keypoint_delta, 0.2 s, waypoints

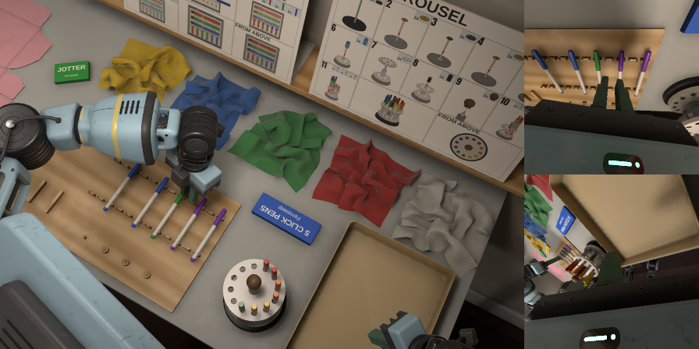R 201 993 141, -39 86 34, 44 50 -75, 0. L -153 1073 446, -18 97 -18, 72 0 -69, 14. Base. Camera 1163, 0 91 42, 100 0 0

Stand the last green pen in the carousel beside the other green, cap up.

R500500500498498503502503497 L492548569486477447476476434 B500500500
